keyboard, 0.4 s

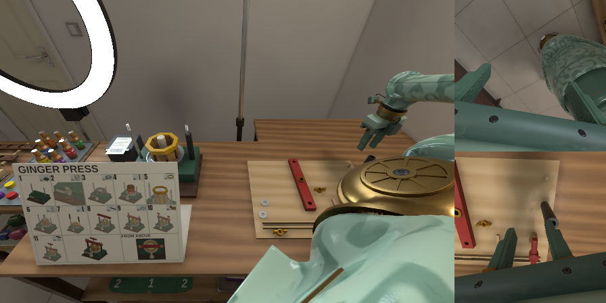R 496 419 506, -1 100 1, 97 1 26, 42. L -310 641 -250, 1 100 0, 70 -1 71, 110. Base. Head -45 41. Camera 1422, 0 66 75, 100 0 0

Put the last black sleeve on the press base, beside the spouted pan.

R> d33 f16 s6 k1 l1
